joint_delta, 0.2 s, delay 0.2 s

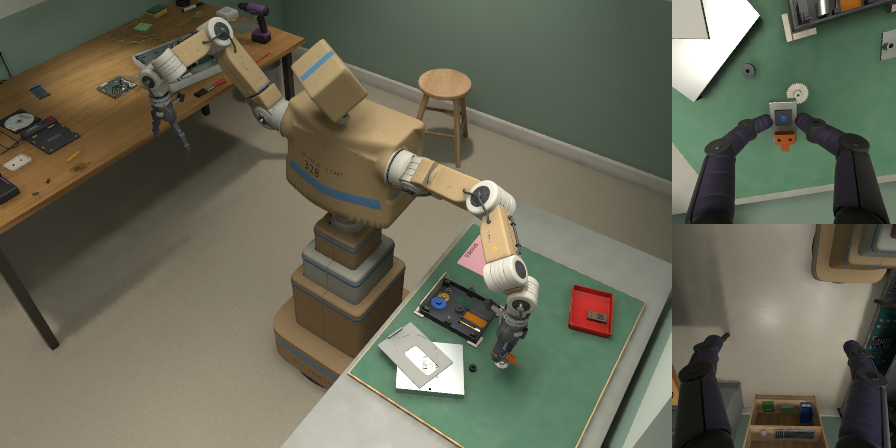R joints -3 146 9 97 -78 55 21, 308 -468 268, 0 0 -100, 0 100 0, 126, tips 0 -74 146, 0 74 147. L joints -30 121 -3 56 -70 43 61, 282 697 98, 0 0 -100, -98 20 0, 23, tips 0 20 146, 0 -19 146. Torso joints 392. Base. Camera 1185 878 1386, -56 -44 -70, -60 80 -2

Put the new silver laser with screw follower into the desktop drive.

R496502501497501501500500 L494502502497503504501485t500490497i500516494 B451488501
